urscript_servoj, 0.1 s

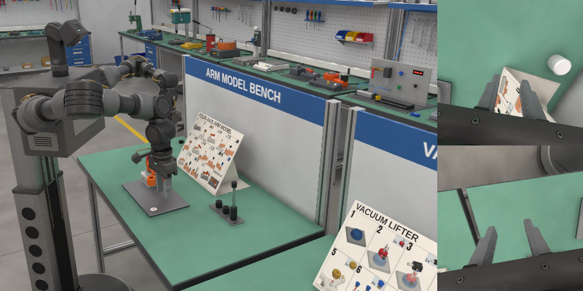R joints 115 36 -121 103 -71 16 109, 529 -298 249, 0 0 -100, -70 71 0, 44. L joints 112 85 -124 123 -76 -6 82, 340 508 149, 6 -1 -100, 71 70 3, 32. Torso joints 789. Base. Camera 913 -1543 907, -15 92 -36, 99 16 0
servoj([2.0117, 0.6332, -2.1104, 1.7964, -1.2342, 0.2800, 1.9050]) # right
rq_move(153) # right
servoj([1.9593, 1.4814, -2.1627, 2.1552, -1.3303, -0.1092, 1.4299]) # left
rq_move(181) # left
set_torso([0.789])
set_base([0.000, 0.000, 0.0000])

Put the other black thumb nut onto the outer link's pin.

servoj([2.0109, 0.6325, -2.1110, 1.7943, -1.2342, 0.2802, 1.9036]) # right
servoj([1.9343, 1.5686, -2.1417, 1.9969, -1.3223, -0.1110, 1.3591]) # left
rq_move(135) # left
set_base([0.000, 0.000, 0.0003])
